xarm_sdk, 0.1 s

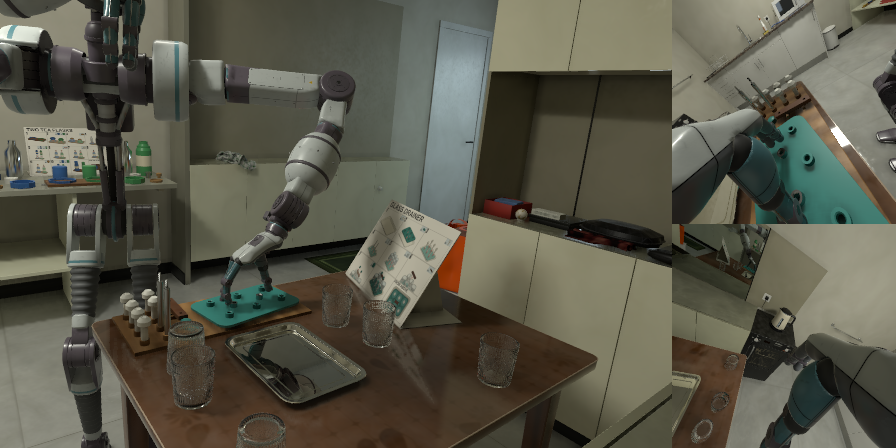R 684 123 620, 0 0 -100, 100 0 0, 119, tips 21 -14 152, 30 130 154, 6 130 155. L 391 381 57, 1 -2 -100, -45 89 -2, 119, tips 21 12 152, 30 -127 154, 5 -128 154. Base. Camera 1634 207 572, -92 31 -24, 30 95 7
right.set_servo_cartesian([684.3, 123.0, 619.6, 180.0, 0.0, 90.0])
right.set_gripper_position(850)
right.move_thumb(21.3, -13.6, 151.9)
right.move_index(30.0, 129.6, 153.6)
right.move_middle(5.7, 130.3, 154.5)
left.set_servo_cartesian([391.2, 381.0, 56.9, -178.9, 0.2, -153.1])
left.set_gripper_position(850)
left.move_thumb(20.8, 12.3, 152.2)
left.move_index(30.3, -127.4, 154.2)
left.move_middle(5.3, -128.0, 154.5)
base.move(0.0, 0.0, 0.0)

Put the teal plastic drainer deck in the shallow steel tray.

right.set_servo_cartesian([682.7, 123.3, 620.6, 179.9, 0.0, 90.0])
left.set_servo_cartesian([390.5, 380.4, 49.0, -178.6, 0.4, -153.1])
left.move_thumb(21.0, 12.5, 152.5)
left.move_index(30.2, -127.6, 154.1)
left.move_middle(5.4, -128.2, 154.5)
base.move(-0.1, 0.0, 0.0)
